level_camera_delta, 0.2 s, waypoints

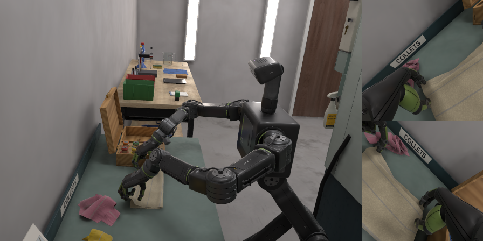R -124 753 1366, 1 100 1, -97 2 -22, 37, tips 15 22 124, 24 73 125, 6 73 126, -10 41 64, -22 40 57. L -142 751 1113, 1 100 3, 100 0 -8, 36, tips 15 -21 124, 23 -73 125, 6 -73 125, -10 -40 66, -21 -39 60. Base. Camera 792, 2 35 94, 100 -7 0

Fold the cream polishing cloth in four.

R503455506500500500503t500497500i500501500m500501500r500500501l500499502 L520464511500500500499t500500500i500500500m500500500r500500500l499499499 B500500500
